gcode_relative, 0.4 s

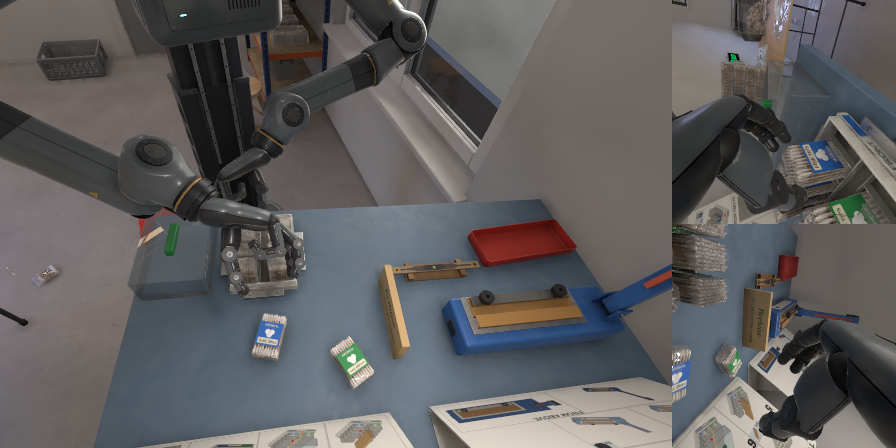R 628 -150 174, 83 -10 -55, 12 99 0, 60, tips 16 8 124, 27 85 125, 6 85 125, -13 40 66. L 422 -116 89, 60 -26 -76, 41 91 2, 53, tips 16 -12 124, 27 -81 125, 6 -81 125, -13 -42 59. Camera 869 -224 617, -49 39 -78, 53 84 8

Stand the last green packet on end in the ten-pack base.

T1 G91 G1 X61.5 Y51.1 Z-53.1 A-1.0 B8.7 C1.9 S60.2
T2 G91 G1 X17.2 Y22.2 Z38.2 A-0.3 B6.0 C4.2 S61.7
T2 M100 (thumb) -0.1 4.5 0.0
T2 M100 (index) 0.3 -5.1 0.0
T2 M100 (middle) 0.0 -5.6 0.0
T2 M100 (ring) 0.2 1.2 4.3
